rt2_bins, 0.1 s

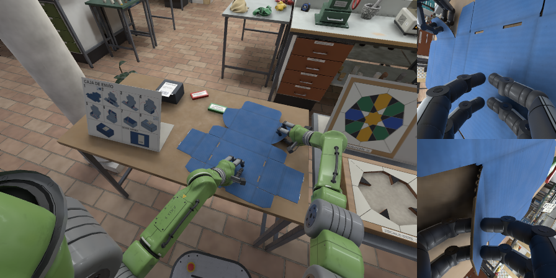R 727 -193 35, 63 51 -59, 11 69 72, 1, tips 18 -16 129, 18 1 127, -18 -1 126, -18 -19 128. L 495 -17 29, 69 -42 -59, -64 1 -77, 3, tips 18 9 146, 18 -9 147, -18 -9 147, -18 9 147. Base. Camera 102 17 688, 60 14 -78, 22 -97 0

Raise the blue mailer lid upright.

0 128 128 128 128 128 128 255 128 129 129 128 128 128 128 128 129 128 128 129 128 128 128 128 128 128 249 128 128 128 128 128 128 128 128 128 128 128 128 128 128 128
